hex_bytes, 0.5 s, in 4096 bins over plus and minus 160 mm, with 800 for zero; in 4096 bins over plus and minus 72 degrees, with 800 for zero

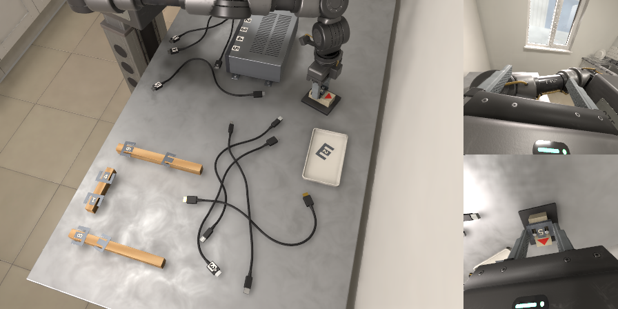R 216 891 747, 2 100 -2, 62 1 78, 47. L -102 485 867, -55 7 -83, -83 6 55, 110. Base. Camera 940, -5 86 51, 100 6 0

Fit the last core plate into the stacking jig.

8087FF7F380080080060E800800800800800800000800800800
